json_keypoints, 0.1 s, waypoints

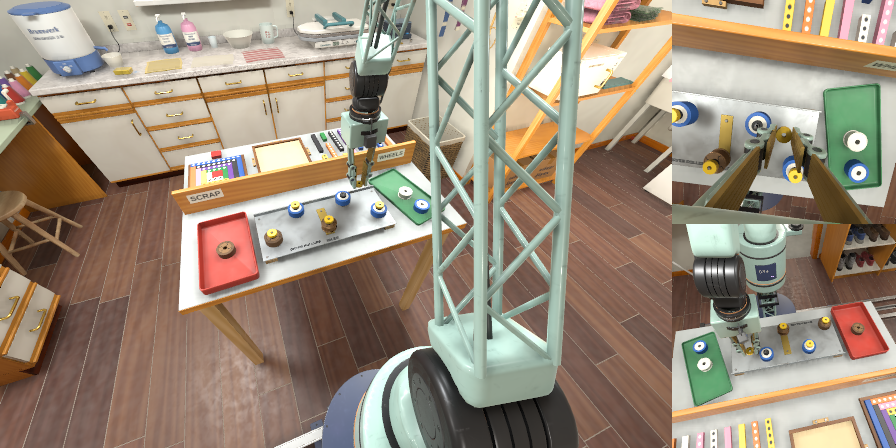R 705 -135 105, 1 0 -100, 0 -100 0, 30. Camera 52 184 707, 61 -22 -76, -33 -94 0
{"arm": {"points": [704.0, -134.9, 224.9, 705.0, -110.4, 104.9, 705.0, -160.0, 105.0]}}

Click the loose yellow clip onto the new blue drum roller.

{"arm": {"points": [705.4, -82.7, 225.0, 705.4, -63.2, 105.0, 705.4, -102.2, 105.0]}}
